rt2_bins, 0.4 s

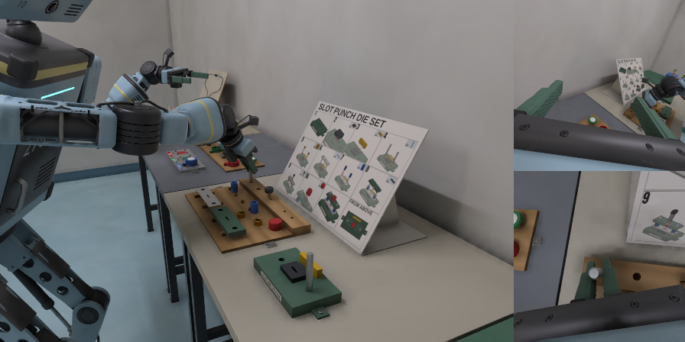R 612 194 868, 42 36 -84, 64 -77 -1, 11. L 421 553 1109, 89 -44 -7, -44 -90 -4, 110. Camera 596 -922 1260, 3 94 -34, 100 -4 -2

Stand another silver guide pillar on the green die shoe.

0 131 102 162 128 128 121 255 128 128 128 128 128 128 0
